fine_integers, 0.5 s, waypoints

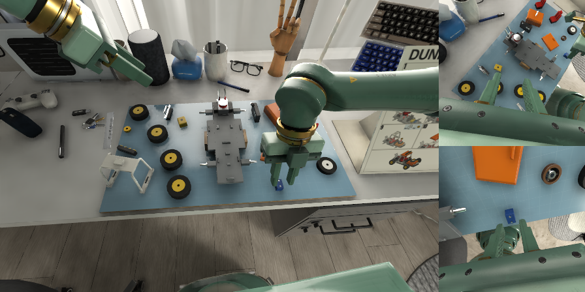R 365 -186 52, -34 3 -94, -9 -100 0, 28. L 550 86 239, 18 -52 -84, -94 -33 0, 40. Base. Head -9 56. Camera 211 -12 460, 55 -9 -83, -16 -99 0
36545,-18628,5195,-30790,1348,5370,2769,55024,8562,23947,22287,-15736,6609,3976,0,0,0,-1628,9773

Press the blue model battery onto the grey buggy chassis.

36508,-18589,3785,-30801,1358,5386,2769,55268,6366,22088,21173,-16896,6277,676,5,8,3,-1621,9770
